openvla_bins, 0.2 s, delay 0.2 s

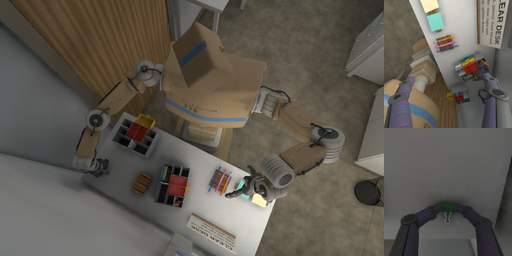R -503 237 1287, 0 30 95, -50 83 -26, 18, tips 0 -17 145, 0 17 146. L 191 216 910, -23 14 96, -65 72 -26, 126, tips 0 75 146, 0 -74 147. Base. Camera 1316, 0 -30 -95

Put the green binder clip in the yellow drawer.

128 116 92 128 128 128 6 128 128 128 128 128 128 128 128 128 128 128 128 255 128 128 128 128 128 128 128 128 128
